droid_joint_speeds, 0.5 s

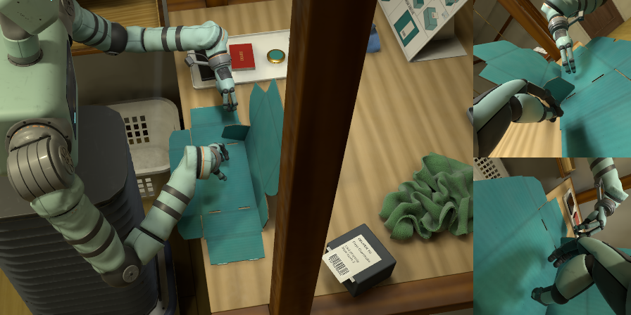R joints 20 19 -34 112 54 -78 -22, 414 -27 830, 40 -1 -91, 12 99 4, 48, tips 13 9 104, 18 70 105, 3 70 105. L joints 22 33 -13 92 110 -84 -36, 456 162 849, 3 -35 -94, -25 90 -34, 0, tips 12 -47 102, 20 -39 100, 2 -45 105. Torso joints 274. Base. Camera 309 -953 2082, 9 60 -79, 99 -17 -1

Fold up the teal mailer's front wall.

[0.32, 0.01, 0.10, -0.47, 0.68, -0.30, 0.20, 0.40, 0.000, 0.000, 0.000, 0.000, 0.000, 0.000, 0.000, 0.000, 0.000, -0.65, -0.12, -0.11, 1.05, -0.81, 0.19, 0.00, 1.00, 0.000, 0.002, 0.001, 0.000, 0.000, 0.000, 0.000, 0.000, 0.000, 0.000, 0.000, 0.000, 0.000]
